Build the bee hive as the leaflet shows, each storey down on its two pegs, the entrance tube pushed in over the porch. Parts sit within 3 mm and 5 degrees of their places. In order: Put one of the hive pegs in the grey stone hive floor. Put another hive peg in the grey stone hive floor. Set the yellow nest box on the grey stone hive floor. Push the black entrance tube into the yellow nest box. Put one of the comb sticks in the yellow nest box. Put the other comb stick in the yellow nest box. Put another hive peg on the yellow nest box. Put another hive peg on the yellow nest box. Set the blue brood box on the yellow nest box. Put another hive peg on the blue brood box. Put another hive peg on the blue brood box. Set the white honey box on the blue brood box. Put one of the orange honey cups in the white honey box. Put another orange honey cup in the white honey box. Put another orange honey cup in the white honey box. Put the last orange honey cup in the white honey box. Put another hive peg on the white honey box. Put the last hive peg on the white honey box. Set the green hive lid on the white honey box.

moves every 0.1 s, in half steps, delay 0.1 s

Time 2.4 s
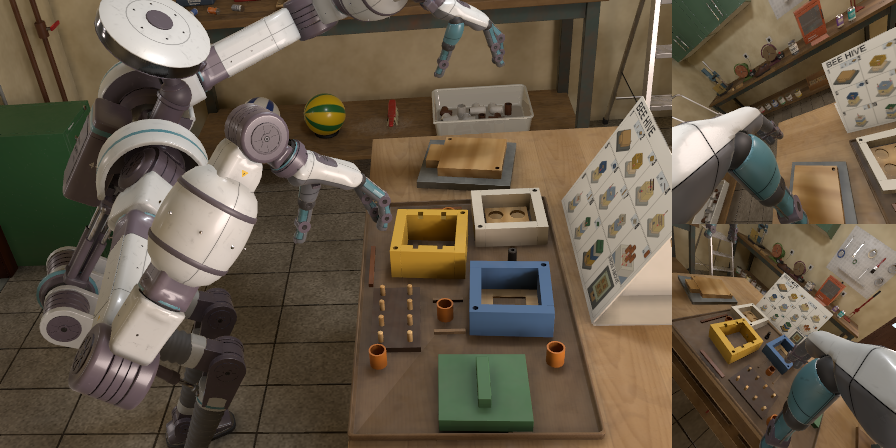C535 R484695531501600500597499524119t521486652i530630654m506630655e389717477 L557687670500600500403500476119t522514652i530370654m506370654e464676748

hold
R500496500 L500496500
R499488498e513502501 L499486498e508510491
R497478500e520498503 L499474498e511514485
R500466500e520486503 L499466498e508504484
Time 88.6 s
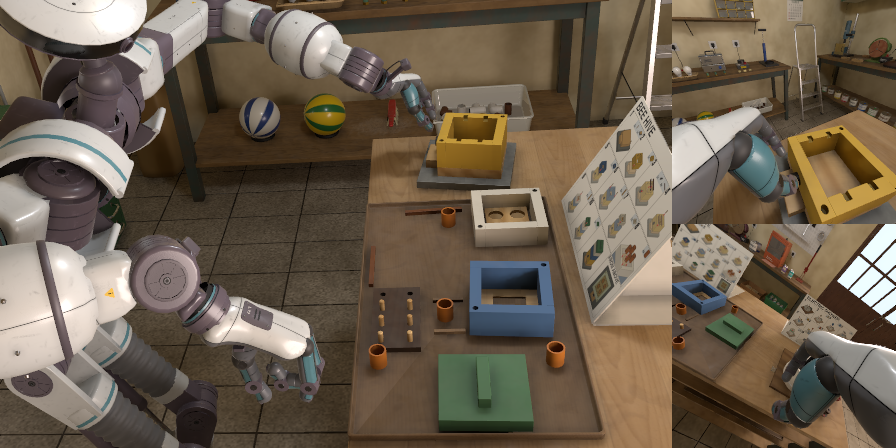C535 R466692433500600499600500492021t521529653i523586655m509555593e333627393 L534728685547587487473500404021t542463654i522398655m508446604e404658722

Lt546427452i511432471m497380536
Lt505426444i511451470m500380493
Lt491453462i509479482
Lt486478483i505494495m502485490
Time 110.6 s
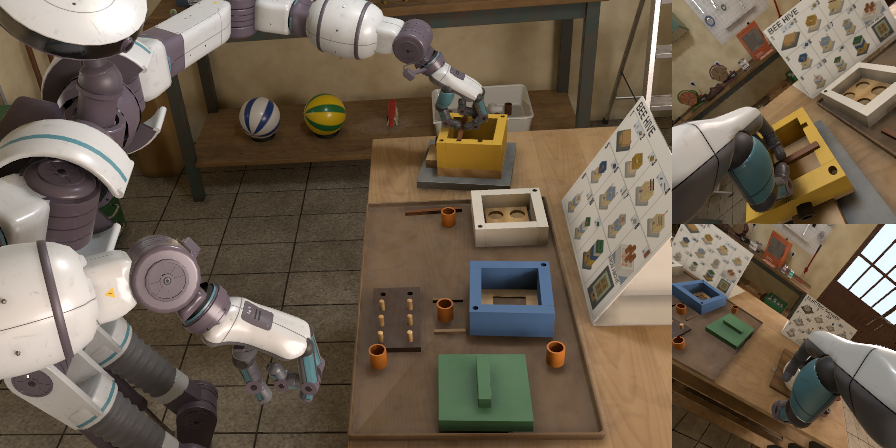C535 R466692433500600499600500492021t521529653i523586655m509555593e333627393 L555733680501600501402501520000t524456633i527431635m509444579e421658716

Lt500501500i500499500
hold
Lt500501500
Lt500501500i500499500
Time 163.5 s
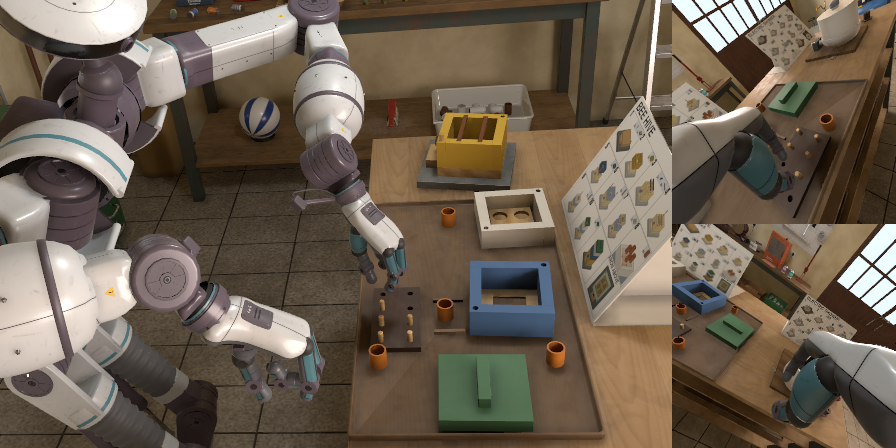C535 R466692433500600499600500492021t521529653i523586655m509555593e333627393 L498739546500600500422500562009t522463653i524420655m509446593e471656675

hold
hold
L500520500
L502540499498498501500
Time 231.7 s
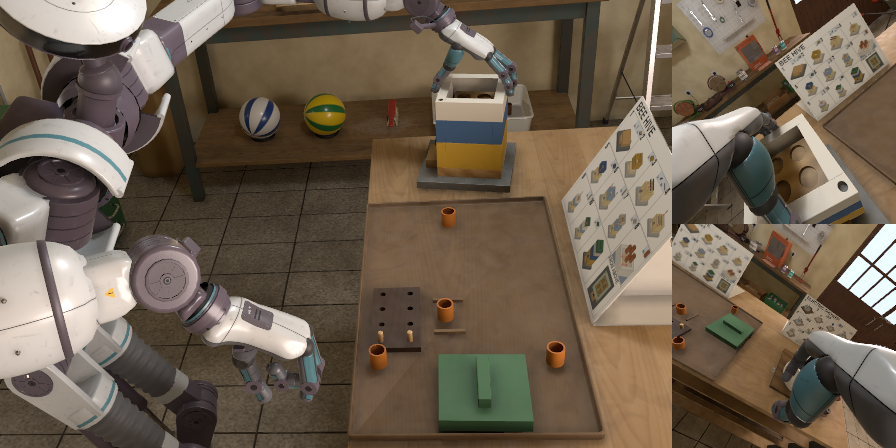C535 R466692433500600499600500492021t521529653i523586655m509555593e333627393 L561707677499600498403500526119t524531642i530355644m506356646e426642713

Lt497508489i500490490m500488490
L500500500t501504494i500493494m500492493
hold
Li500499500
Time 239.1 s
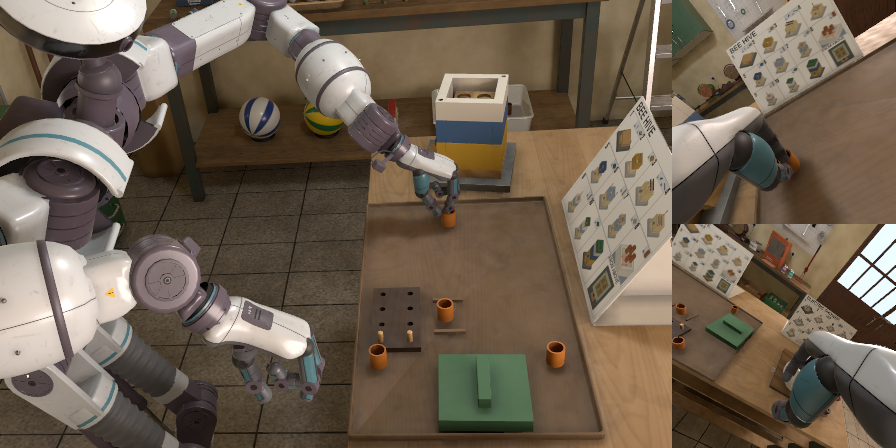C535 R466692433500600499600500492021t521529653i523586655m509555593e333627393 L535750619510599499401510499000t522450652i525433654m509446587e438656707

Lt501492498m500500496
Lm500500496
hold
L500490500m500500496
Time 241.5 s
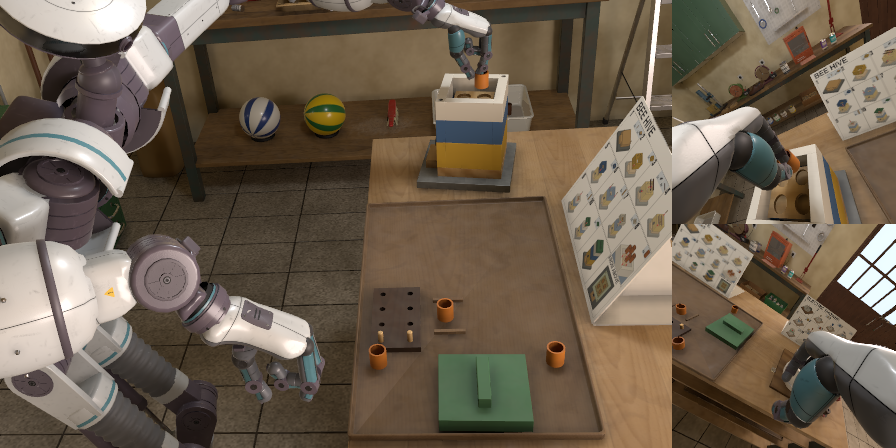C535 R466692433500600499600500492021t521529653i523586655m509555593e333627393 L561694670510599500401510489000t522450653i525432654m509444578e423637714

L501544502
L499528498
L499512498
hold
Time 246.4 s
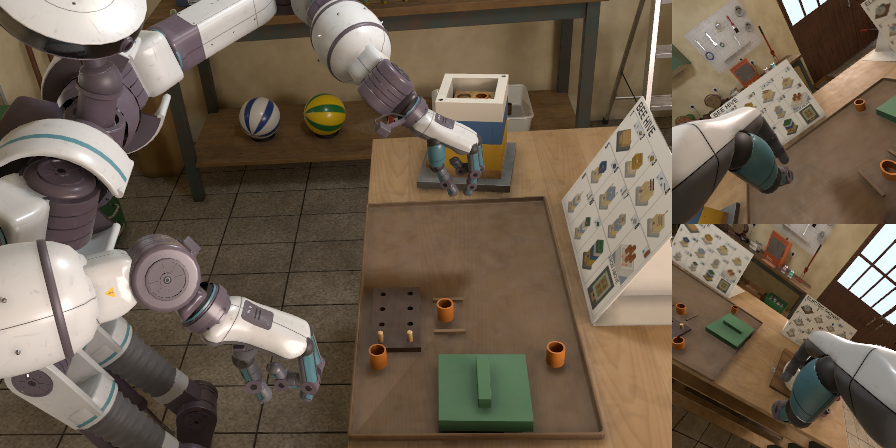C535 R466692433500600499600500492021t521529653i523586655m509555593e333627393 L540714575510599497402510520000t521456653i524427655m509445593e462637684

L481540403498508501500e553520437
L480546405500508500500e552526435
L483544406499506498500e549528432
L481552410500506500500e547534429
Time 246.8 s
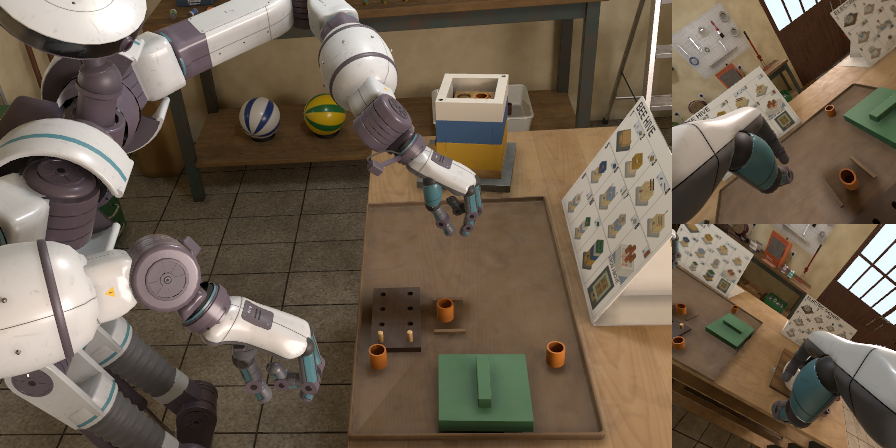C535 R466692433500600499600500492021t521529653i523586655m509555593e333627393 L536723554509600497404510526000t521456653i524427655m509445593e474642669

L485556422500506500500e538538437
L488558439e529542449
L492550469e516536471
L498536491499502498500e506526491
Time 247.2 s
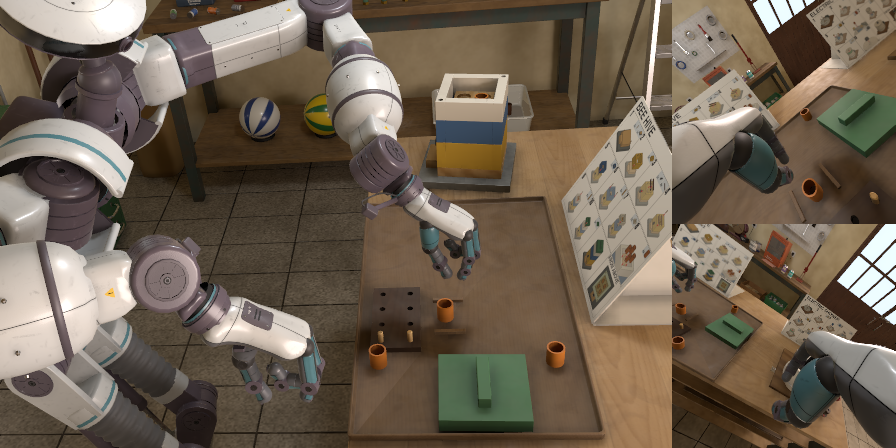C535 R466692433500600499600500492021t521529653i523586655m509555593e333627393 L533736539509600497405509529000t521456653i524427655m509445593e481650658

L500518500e500512500
hold
L500498500
hold
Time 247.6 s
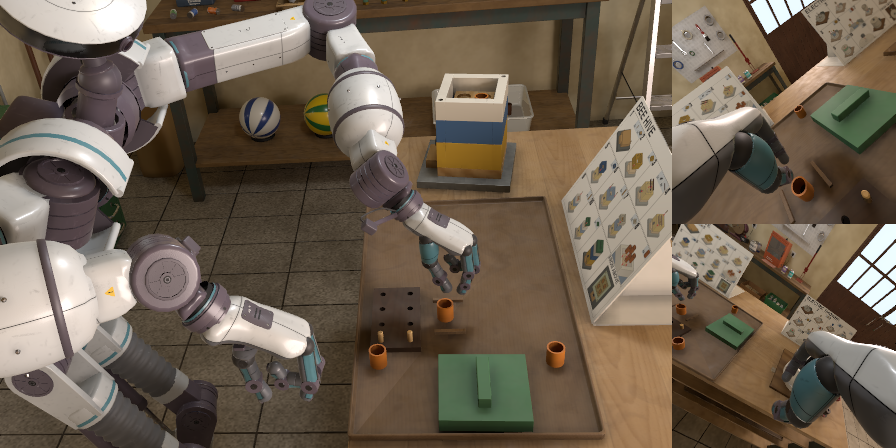C535 R466691433500600499600500492021t521529653i523586655m509555593e333627393 L533739538509599496405510529000t521456653i524427655m509445593e481652657

hold
hold
hold
L498518501
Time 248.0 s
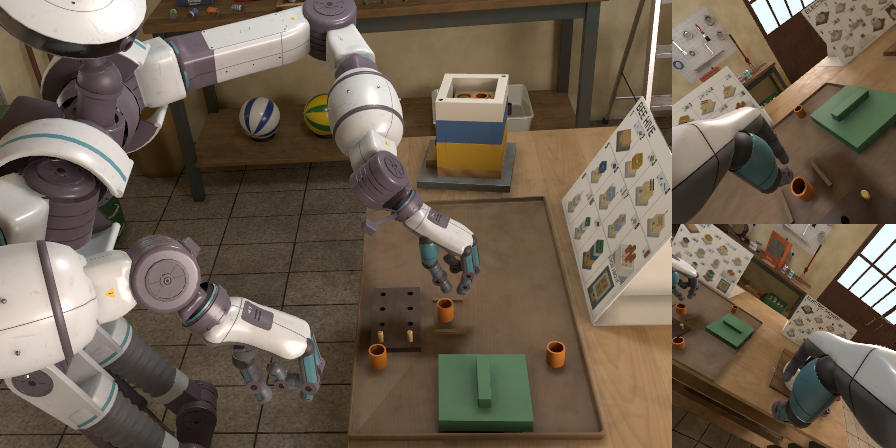C535 R466692433500600499600500492021t521529653i523586655m509555593e333627393 L533739538509599496405510529000t521456653i524427655m509445593e481652657

L500536500498498501500
L500546500
L501542502e502522493
L500532500
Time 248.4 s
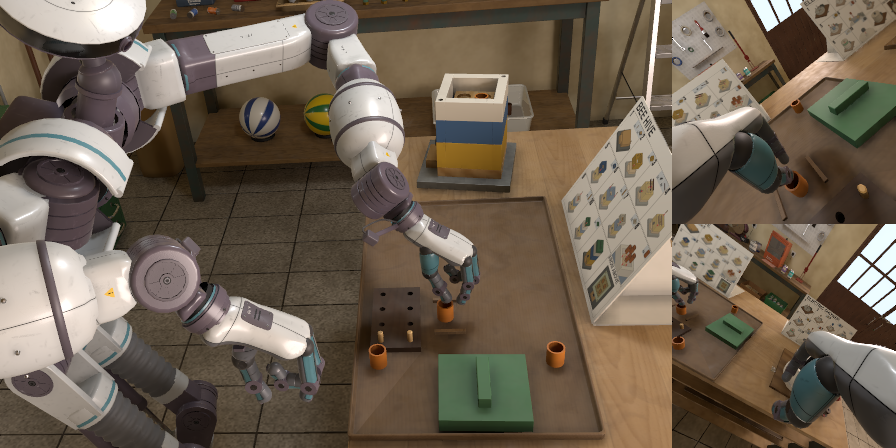C535 R466692433500600499600500492021t521529653i523586655m509555593e333627393 L533748539509600496405510528000t521456653i524427655m509445593e481657657

L499518498
L499510498
hold
L500500500
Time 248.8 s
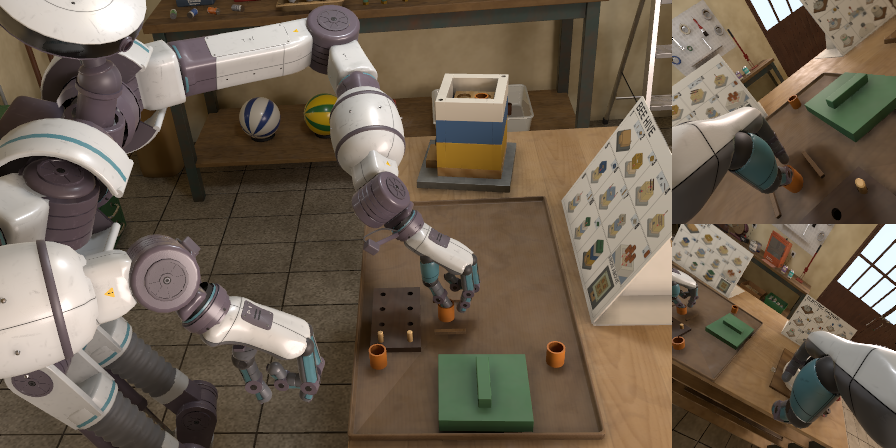C535 R466692433500600499600500492021t521529653i523586655m509555593e333627393 L532750538509600495405510528000t521456653i524427655m509445593e481659656

Lt500498500i500501500
Lt500495500i500504500
Lt500495500
Lt500495500i500505500
Lt500496500i501505500
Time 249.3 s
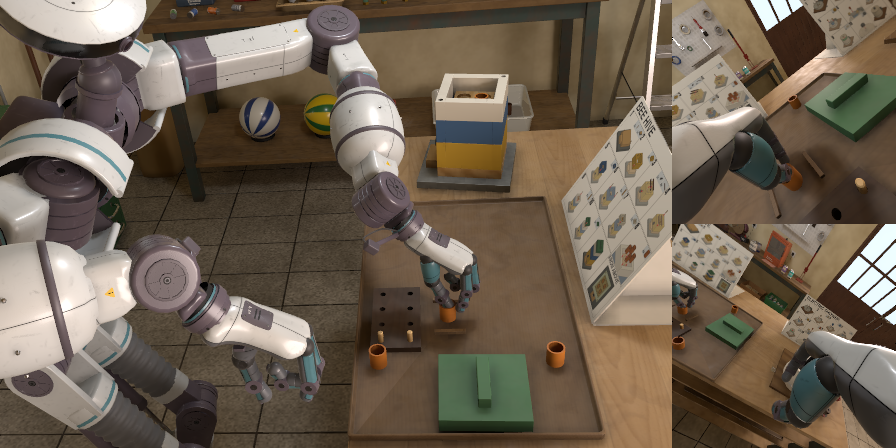C535 R466692433500600499600500492021t521529653i523586655m509555593e333627393 L532750538509600495405510528000t521452654i524431655m509445593e481659656

Lt500497499i500503499
Lt501494497i501506497m500500497
Lt501490496i502510496m500501496
hold
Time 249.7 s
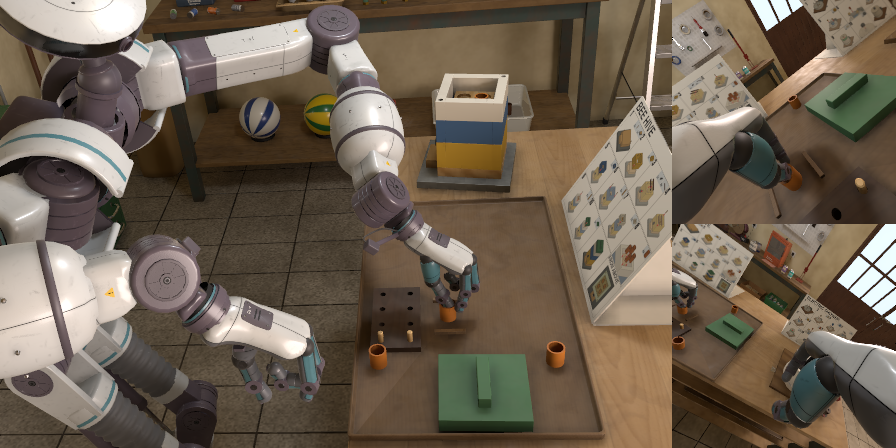C535 R466692433500600499600500492021t521529653i523586655m509555593e333627393 L532750538509600495405510528000t521450653i525432655m509446590e481659656

L500496500m500500496
L500480503m500500496
L500462507m500500496
L505446526500498500500m500500496e489462525
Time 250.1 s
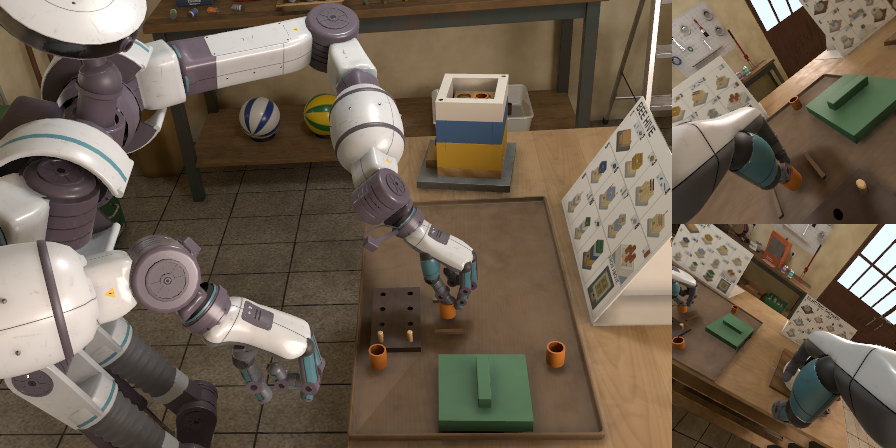C535 R466692433500600500600500492021t521529653i523586655m509555593e333627393 L532746539509599495405510528000t521450653i525433655m509446586e481657658

L509438550500496500500e479452543
L513434572500496500500m500500496e466452562
L515436585500496500500e456454572
L515442591500494503500m500499497e452458573
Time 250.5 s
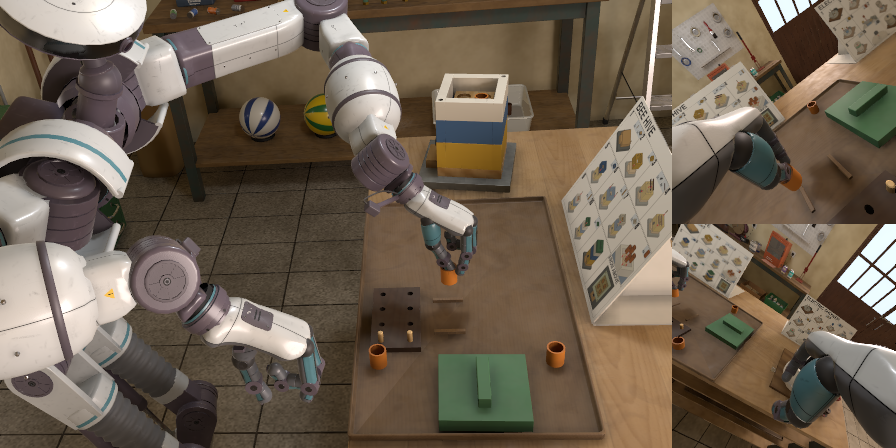C535 R466692433500600500600500492021t521529653i523586655m509555593e333627393 L535732553510599495404511526000t521450653i525433655m509446581e474647670

L516444593500494503500e450462567
L517446591501494502500e448466565
L517446591500492500500e446468562
L516450593500492500500e444470559
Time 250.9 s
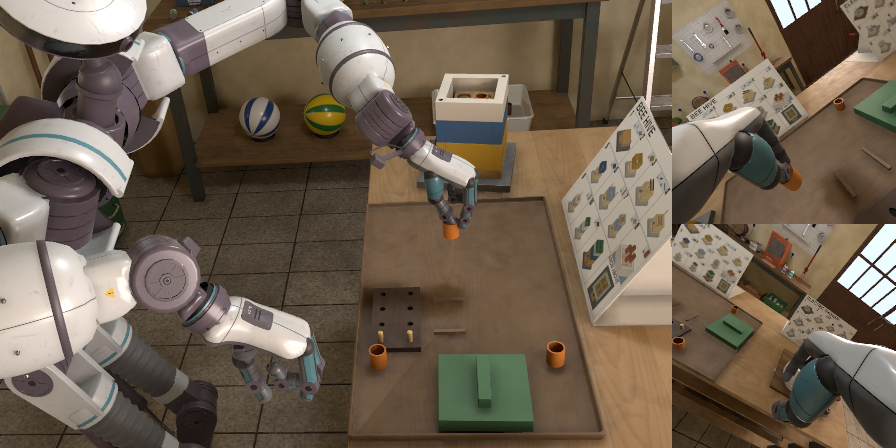C535 R466692433500600500600500492021t521529653i523586655m509555593e333627393 L539720574509599495403510520000t521450653i525433655m509445580e462640685

L518448596500492500500
L518450596501490502500
L515454595501490502500e448482543
L518454596503490500500e446478542
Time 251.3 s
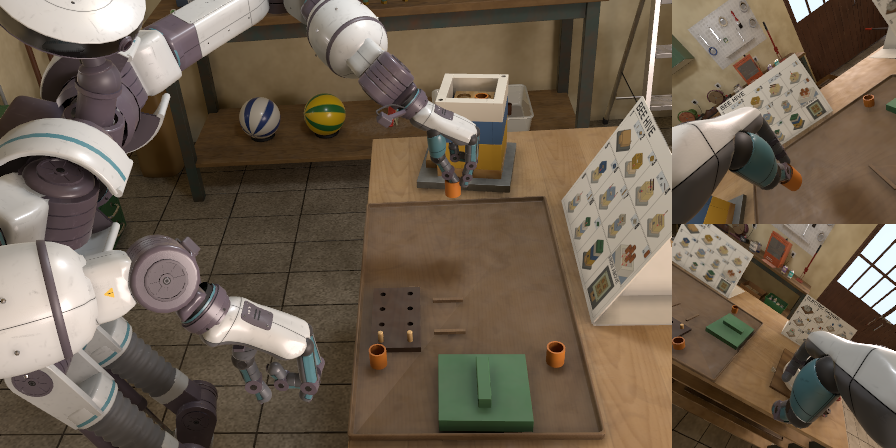C535 R466692433500600500600500492021t521529653i523586655m509555593e333627393 L542709595510599496401510514000t521450653i525433655m509445580e449635697

L518456596500488500500e447484539
L518454596500488500500
L518458599501488502500
L518460599501488502500
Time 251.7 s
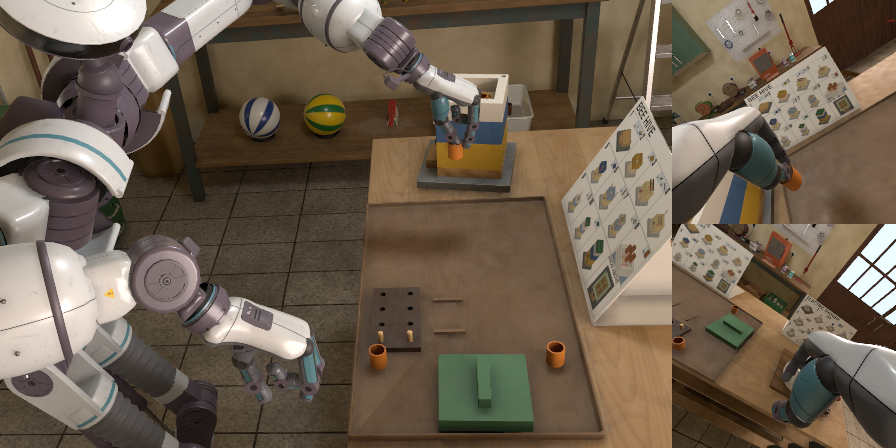C535 R466692433500600500600500492021t521529653i523586655m509555593e333627393 L546700616509600497401510505000t521450653i525433655m509445580e438633705

L518462599502490499500t502490497m500499499e452498530
L517464601502490499500e455494526
L517466601500490500500e459496522
L520466602500492500500e464502522
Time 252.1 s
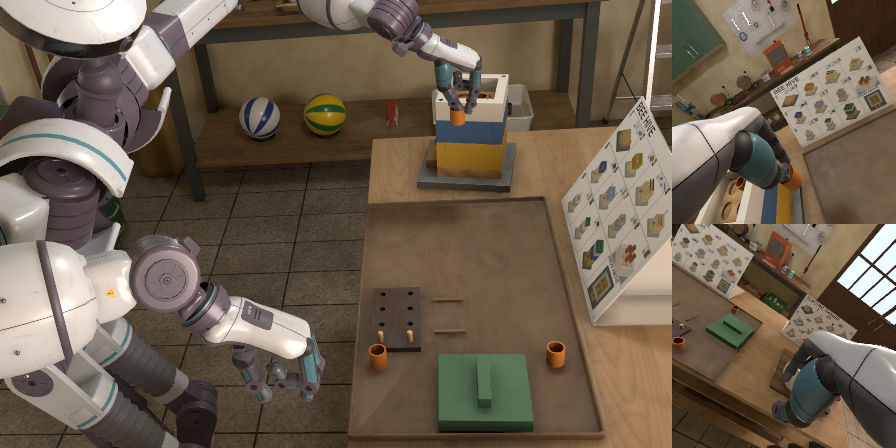C535 R466691433500600500600500492021t521529653i523586655m509555593e333627393 L550691638510599498401510497000t522450653i525432655m509444579e427633711

L518472603503492500500e467506516
L520476605502492499500e469504515
L520480605502492499500e471504514
L518488606500494500500e475510513
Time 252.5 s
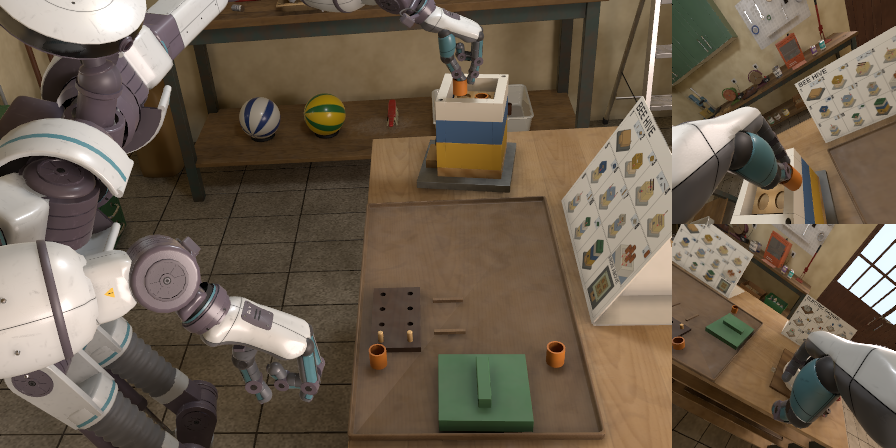C535 R466692433500600500600500492021t521529653i523586655m509555593e333627393 L555686661510599499401510492000t522450653i525432655m509444579e421634715

L517500604500494500500e480512510
L518516599e484512509
L515534585502496499500e489514505
L510552557
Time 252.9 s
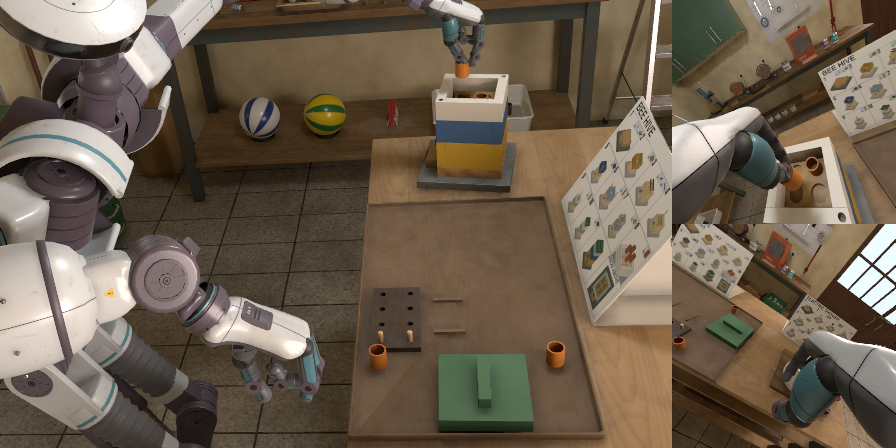C535 R466691433500600499600500492021t521529653i523586655m509555593e333627393 L558689682510599499401510489000t522450653i525432655m509444579e417636717

L503562525
L502554506
L500536500
L499518498
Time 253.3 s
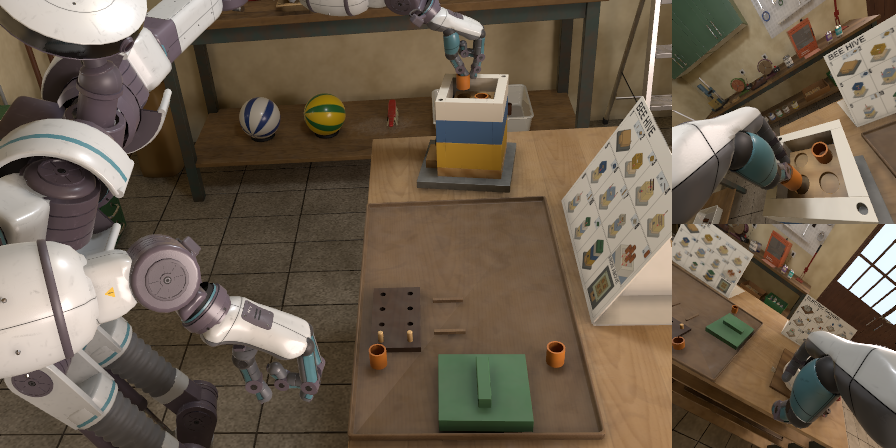C535 R466692433500600499600500492021t521529653i523586655m509555593e333627393 L559700686510599499401510488000t522450653i525432655m509444579e417640717

L499506498
hold
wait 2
L500502500
L502506499
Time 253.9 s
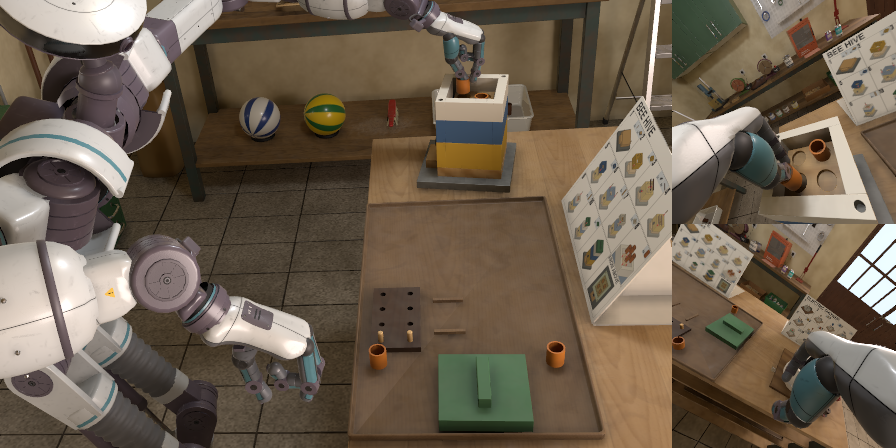C535 R466692433500600499600500492021t521529653i523586655m509555593e333627393 L559701686511599500401510488000t522450653i525432655m509444579e417641717

L500508497
L502510496
L502510499
L502510499
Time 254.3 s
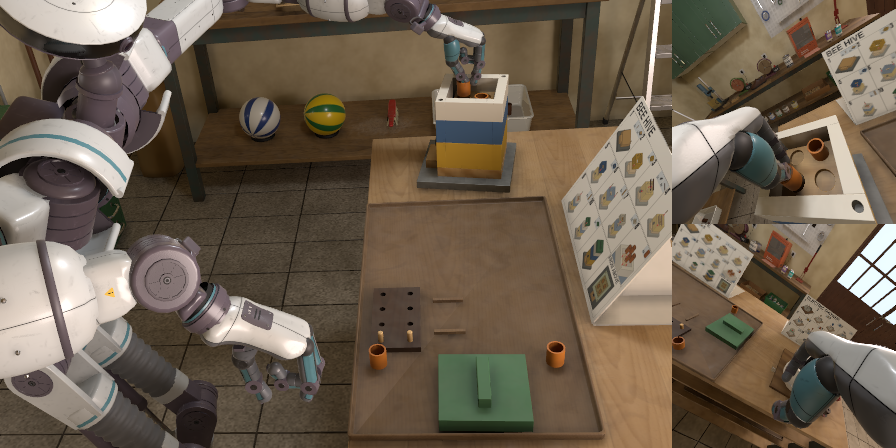C535 R466692433500600499600500492021t521529653i523586655m509555593e333627393 L559703685510599500401510488000t522450653i525432655m509444579e418641717

L500508500
L499508498
L500508500t503491497
L500510500
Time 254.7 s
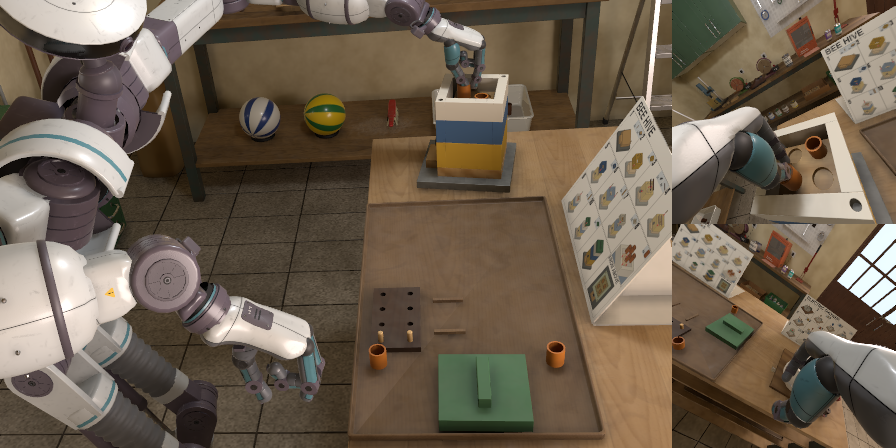C535 R466692433500600499600500492021t521529653i523586655m509555593e333627393 L559705685511599500401510488000t522450653i525432655m509444579e418642717

L500508500
hold
hold
Lt502493498i501507498
Lt500498499i500502499
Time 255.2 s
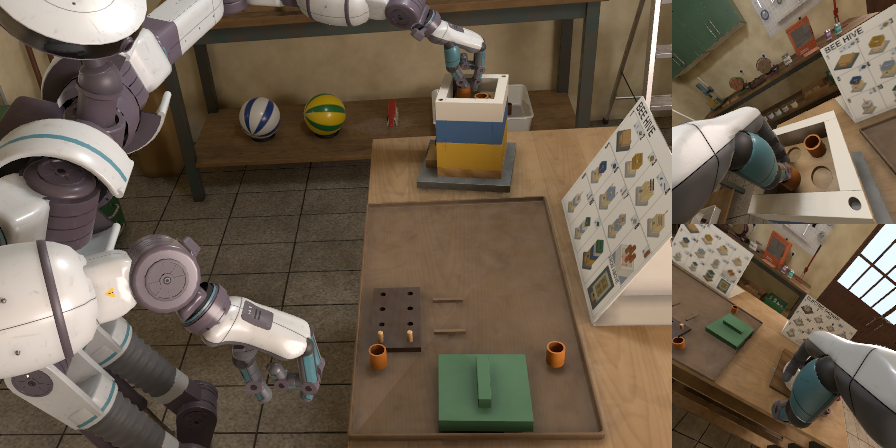C535 R466692433500600499600500492021t521529653i523586655m509555593e333627393 L559706685511599500401510488000t522451653i525431655m509444579e418642717

Lt500501500i500499500
hold
Lt500501500i500499500
Li500499500
Lt501503500i500497500
Lt501504500
hold
Lt500503500
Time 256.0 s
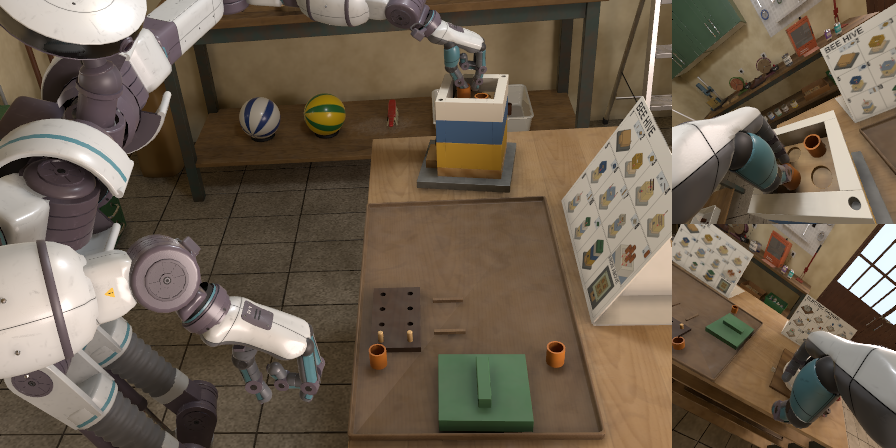C535 R466692433500600499600500492021t521529653i523586655m509555593e333627393 L559706685511599500401510488000t522455653i525428655m509444579e418642717

L500496500
L503482500t500499500
L506464498t500499500m500501502e505484496
L507450482i499500500m500501507e510474493
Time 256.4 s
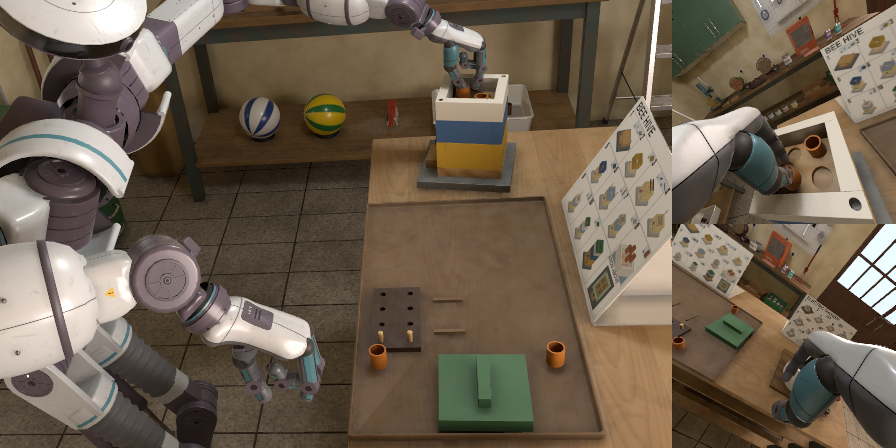C535 R466692433500600499600500492021t521529653i523586655m509555593e333627393 L560704685511599500401510488000t522456653i525428655m509444579e418641717

L508446460t499500500
L511456430500502500500t499501500
L511472407m500502505
L513486396501504502500m500502505e544478475
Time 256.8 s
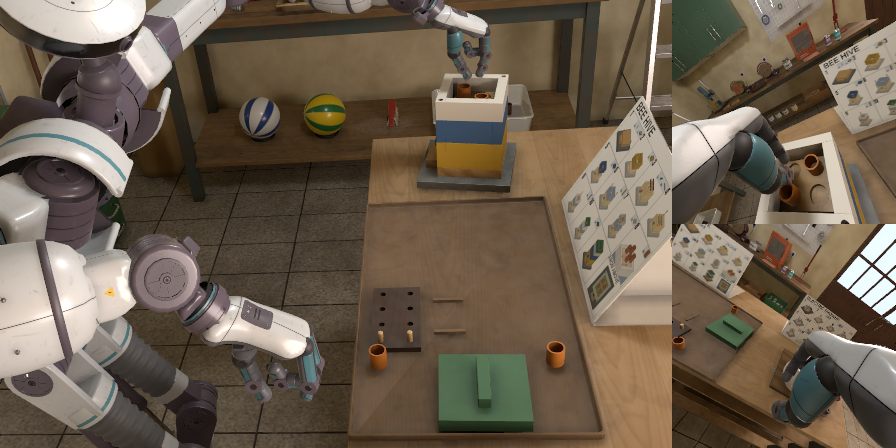C535 R466692433500600499600500492021t521529653i523586655m509555593e333627393 L561693674511599499401511489000t522456653i524428655m509445586e423636714

L514494393m500500506e550480471
L514500393500504500500m500500503e548482470
L512506395m500499503e551488468
L512508395498504501500e550486466
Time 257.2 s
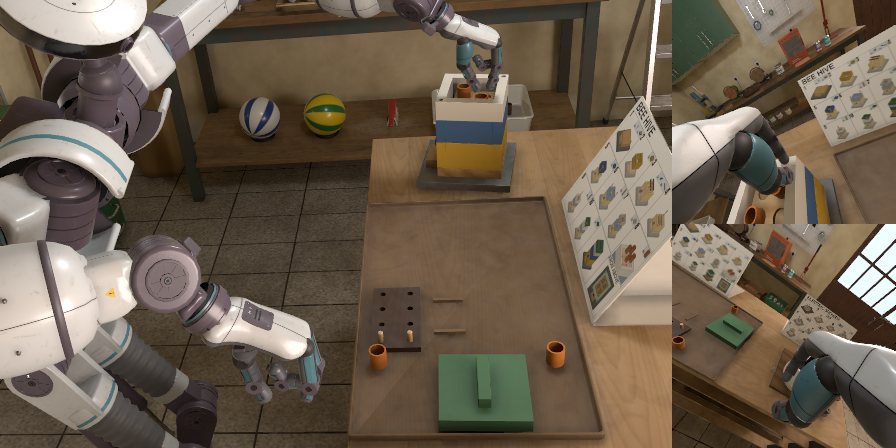C535 R466691433500600499600500492021t521529653i523586655m509555593e333627393 L564692651510599500401510491000t521456653i524428655m509446592e434632707

L510518396498506501500e554496463
L512514395499506498500e552494462
L510520396500506500500e554496458
L510520396500506500500e554498455
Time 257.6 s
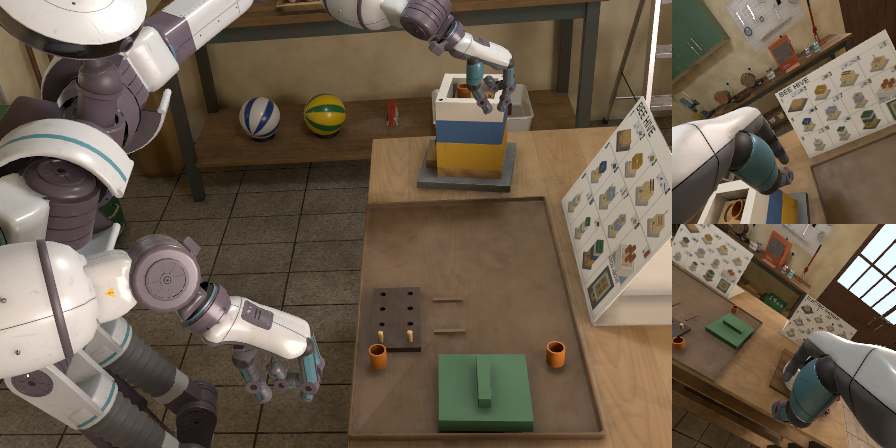C535 R466692433500600499600500492021t521529653i523586655m509555593e333628393 L566696627510599499401510495000t521456653i524428655m509446593e446631698

L510516396500506500500e555494450
L510524396500506500500e555498447
L512526397500508500500e554502445
L512528397500508500500e553506444
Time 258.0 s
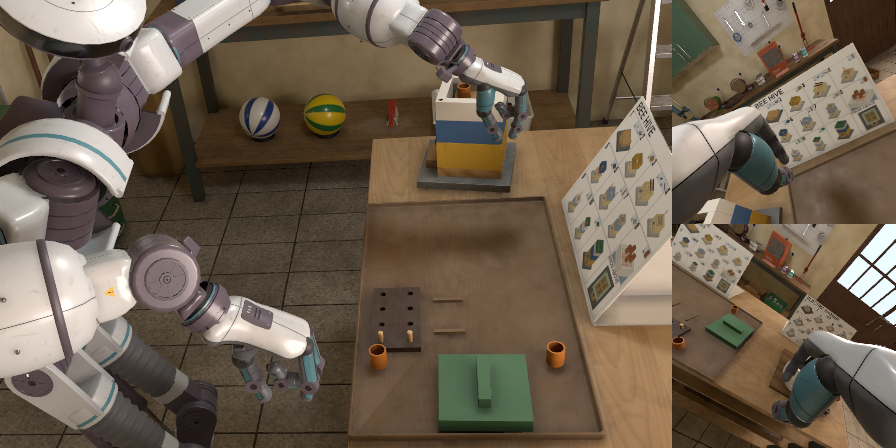C535 R466692433500600499600500492021t521529653i523586655m509555593e333627393 L569700604509600498400509500000t521456653i524428655m509446593e459631687

L512526397499508498500e554506438
L510528399499506498500e551510438
L510526399500506500500e548514437
L510528399500508500500e548514433
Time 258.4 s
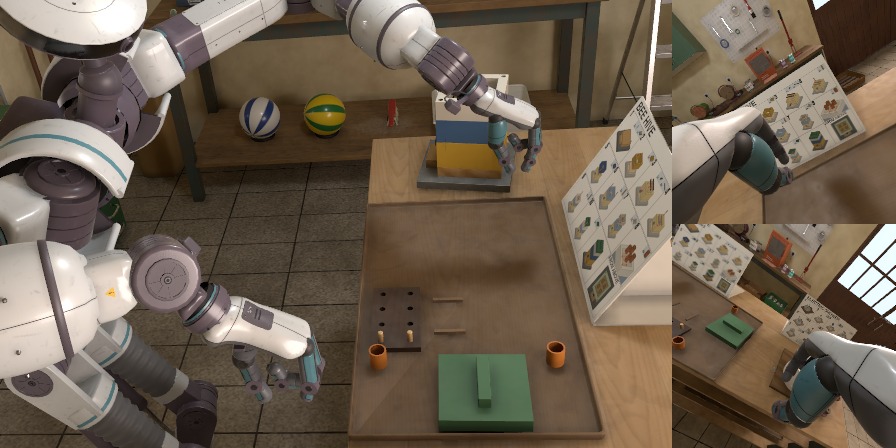C535 R466691433500600499600500492021t521529653i523586655m509555593e333627393 L571706582509600498401510505000t521456653i524428655m509446593e470632673

L510530399499508498500e545512430
L510528399499506498500e544516425
L510530399500506500500e544522421
L510534399e538520423
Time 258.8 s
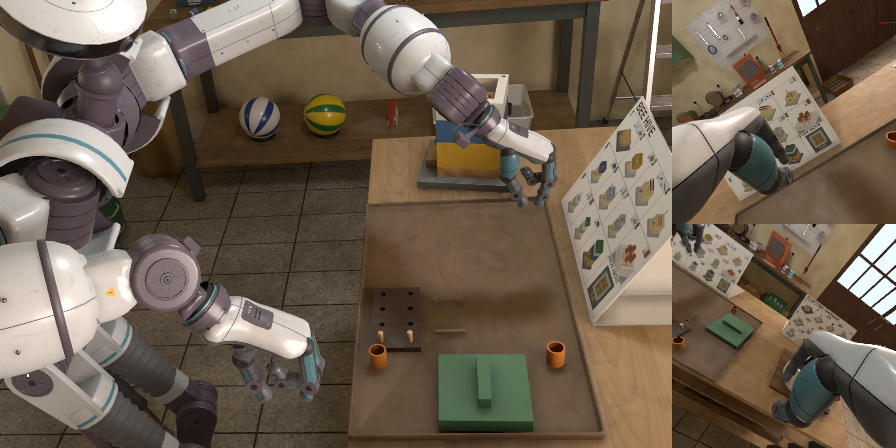C535 R466692433500600499600500492021t521529653i523586655m509555593e333627393 L573713560509600497401509510000t521456653i524428655m509446593e480636656

L510532399499504498500e535522420
L510532399499506498500e533524416
L510532399e529526414
L509536401499504498500e527528411
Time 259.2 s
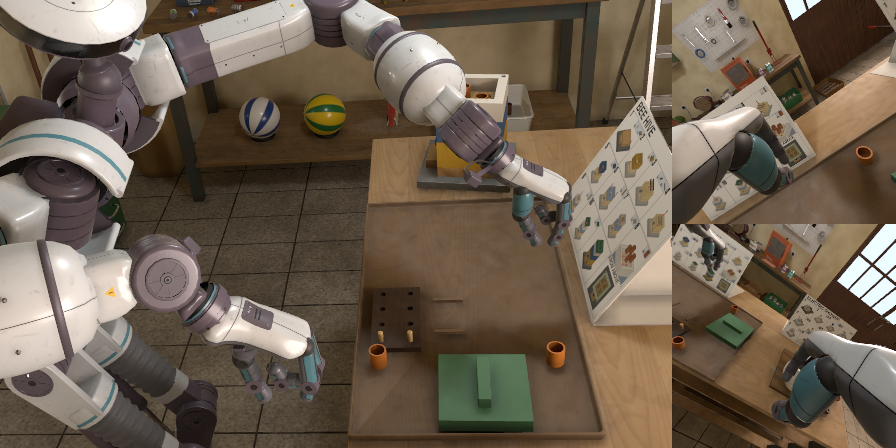C535 R466692433500600499600500492021t521529653i523586655m509555593e333627393 L576720537508600497401509514000t521456653i524428655m509446593e487641637

L511536400e523528409
L509538401500504497500e520534406
L509538404e514536411
L508540420499502498500e509534421
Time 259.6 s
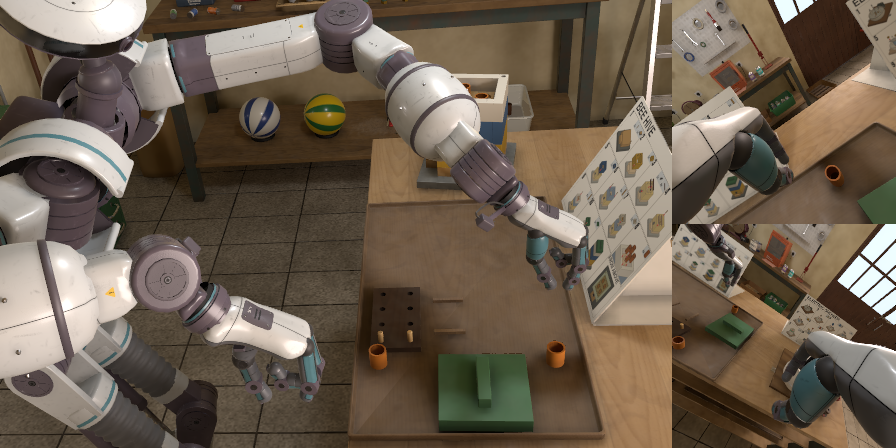C535 R466692433500600499600500492021t521529653i523586655m509555593e333627393 L578728515509600497402509517000t521456653i524428655m509446593e491648617

L506540441
L505538469
L503530490
L500518500
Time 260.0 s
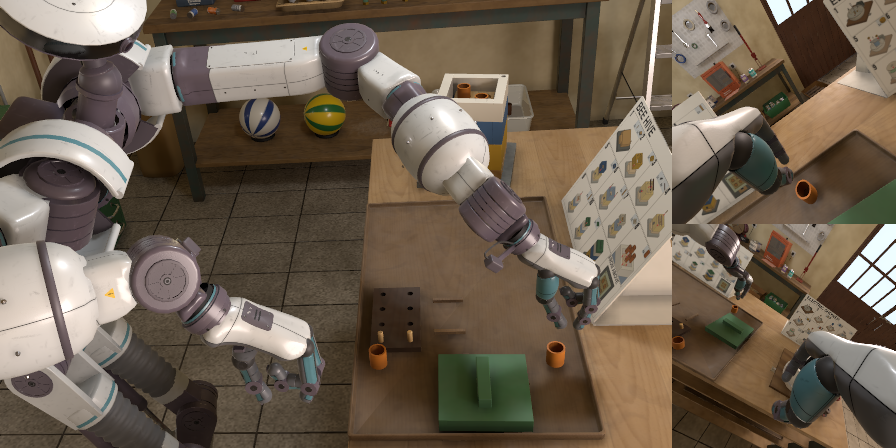C535 R466692432500600499600500492021t521529653i523586655m509555593e333627393 L579736504509600497402509517000t521456653i524428655m509446593e492654608

hold
L500500500
hold
hold
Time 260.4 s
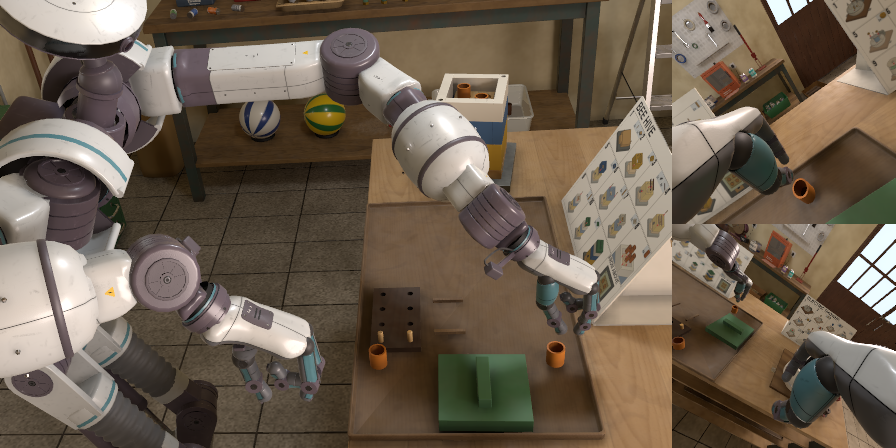C535 R466691433500600499600500492021t521529653i523586655m509555593e333627393 L579738504509600496402510517000t521456653i524428655m509446593e492655608

hold
hold
hold
L497518502502502499500
L494538502e499516496
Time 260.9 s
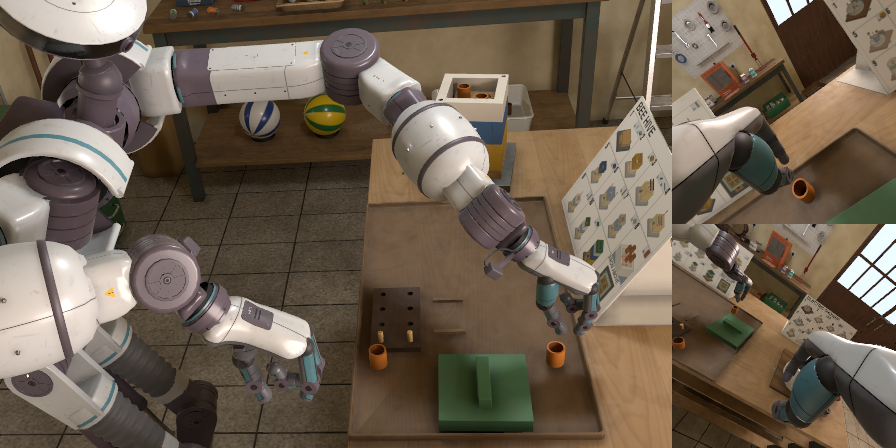C535 R466691433500600499600500492021t521529653i523586655m509555593e333627393 L579739504510599497402510518000t521456653i524428655m509446593e492656608

L494550499e500522493
L499544498e500524490
L498538501
L501518502
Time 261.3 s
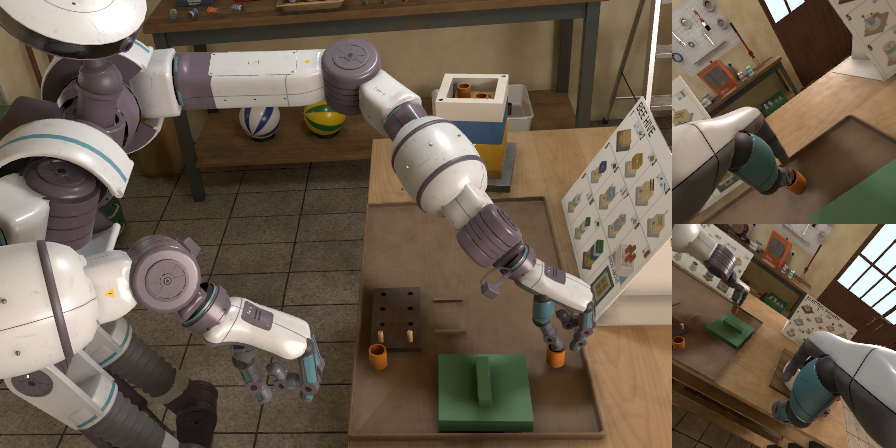C535 R466692433500600499600500492021t521529653i523586655m509555593e333627393 L578749504510599497402510518000t521456653i524428655m509446593e492660607

L498510501
L500504500
hold
Lt500499500i500502500
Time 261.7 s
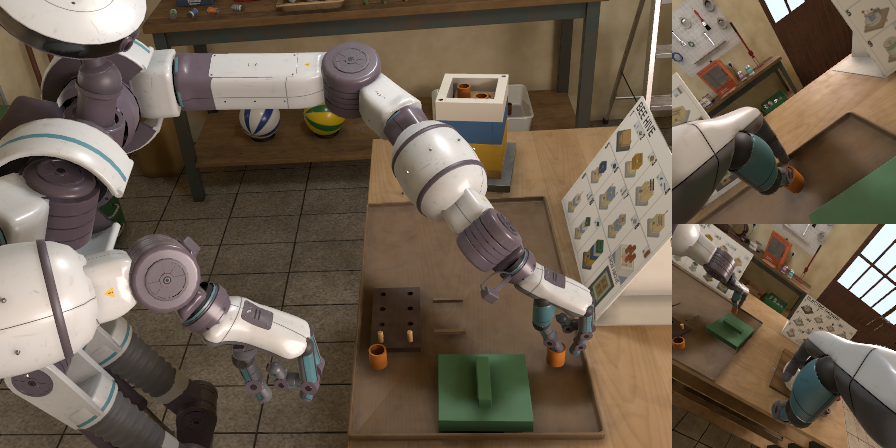C535 R466692433500600499600500492021t521529653i523586655m509555593e333627393 L578750504510599497402510518000t521456653i524428655m509446593e492661607

Lt500496500i501505500
Li501505500
Lt500496500i501506500
Lt500496500
Lt500500499i500502499
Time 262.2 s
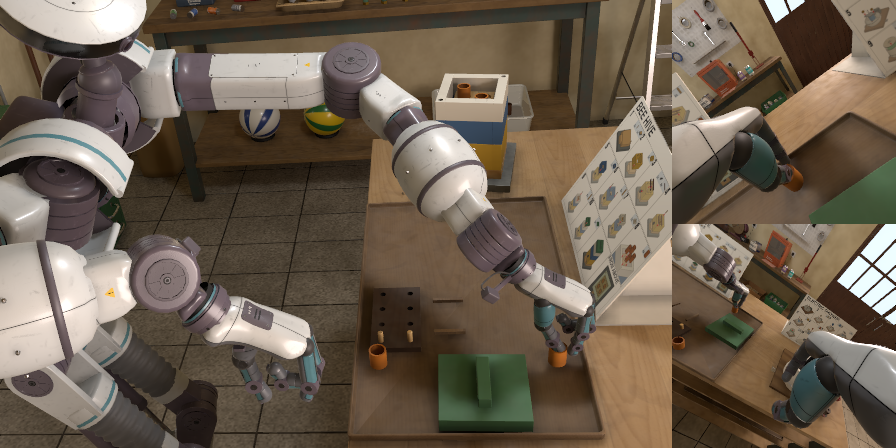C535 R466692433500600499600500492021t521529653i523586655m509555593e333627393 L578750504510599497402510518000t522453653i525432656m509446593e492661607

Lt500496499i500505498m500500498
Lt501492497i501509496m500501496
Lt501488496i501507497
L500498500t502487496m500500496
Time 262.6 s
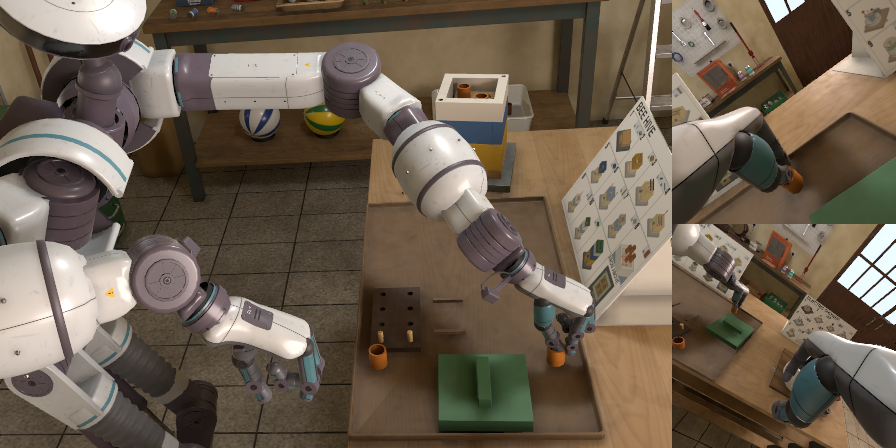C535 R466692433500600499600500492021t521529653i523586655m509555593e333627393 L578750504510599497402510518000t521455653i525437654m509446590e492661607

L498482501t502488497i501505498m500500496
L500464507m500500496
L497454527500498500500m500500496e501466529
L494454549500496500500e499460550
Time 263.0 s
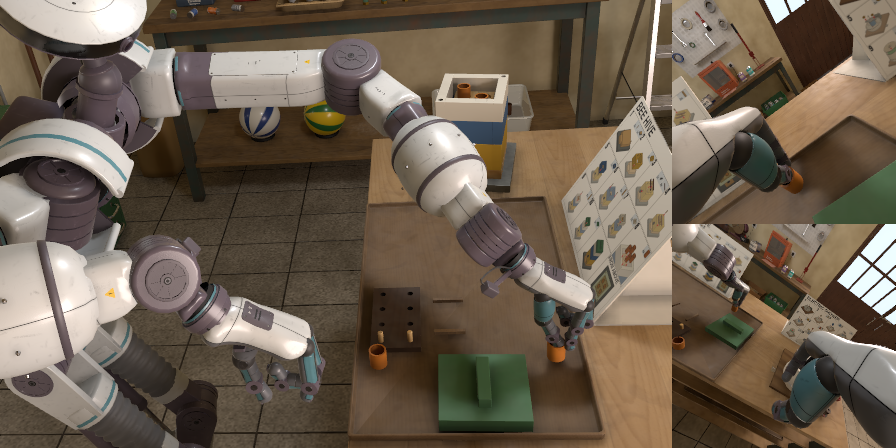C535 R466692433500600500600500492021t521529653i523586655m509555593e333627393 L578745506510599497402510518000t521454654i525437654m509446586e492657610

L492450573500494500500m500500496e496458572
L488452588501494502500e489460587
L488450595501494502500t502488496m500500496e485458591
L487452597501492502500e482460587
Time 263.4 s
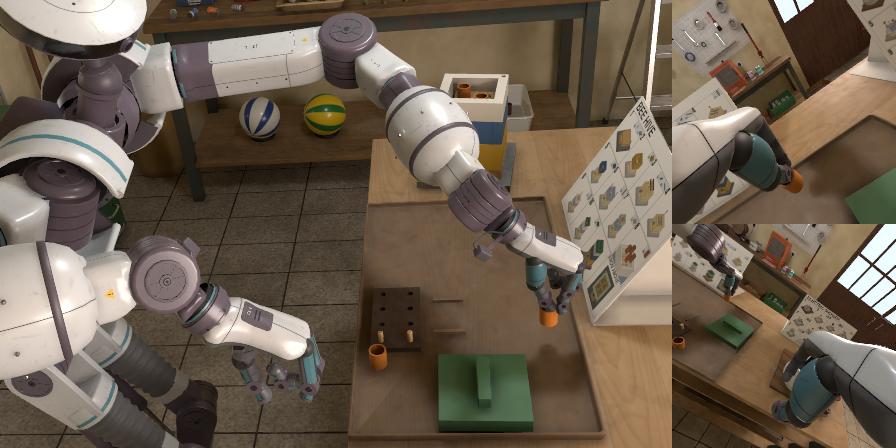C535 R466691433500600500600500492021t521529653i523586655m509555593e333627393 L576734522511599497402511513000t521454654i526437654m509446581e490648628

L487456597500490503500i501504498m500499498e478462585
L488456595500490503500e476466579
L489454597501488502500e472466577
L488456598501486502500e470468574
